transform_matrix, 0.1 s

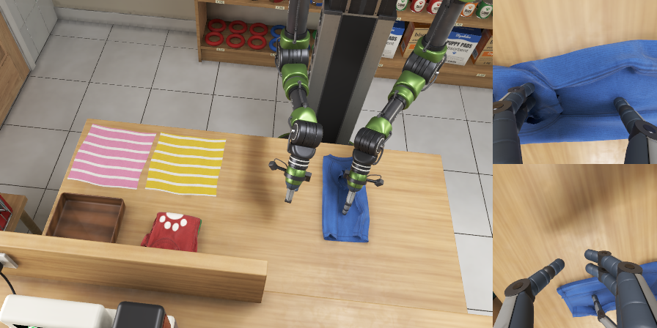R 519 -175 114, 0 0 -100, -98 20 0, 30, tips 0 -24 146, 12 23 147, -12 23 147. L 443 33 21, -3 1 -100, 98 -21 -3, 118, tips 0 68 146, 12 -67 147, -12 -67 147. Base. Camera 1259 -281 1356, -56 -3 -83, -11 99 4
right matrix: -0.197 -0.980 -0.003 0.519 -0.980 0.197 -0.002 -0.175 0.003 0.002 -1.000 0.114; gripper: 0.030; thumb: 0.000 -0.024 0.146; index: 0.012 0.023 0.147; middle: -0.012 0.023 0.147
left matrix: 0.206 0.978 -0.033 0.443 0.979 -0.206 0.007 0.033 0.000 -0.033 -0.999 0.021; gripper: 0.118; thumb: 0.000 0.068 0.146; index: 0.012 -0.067 0.147; middle: -0.012 -0.067 0.147
base: 0.000 0.000 0.000

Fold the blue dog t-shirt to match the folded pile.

right matrix: -0.197 -0.980 -0.004 0.524 -0.980 0.197 -0.002 -0.170 0.003 0.004 -1.000 0.114
left matrix: 0.206 0.978 -0.032 0.443 0.978 -0.206 0.008 0.034 0.001 -0.032 -0.999 0.038; gripper: 0.092; thumb: 0.000 0.049 0.149; index: 0.012 -0.053 0.150; middle: -0.012 -0.054 0.150
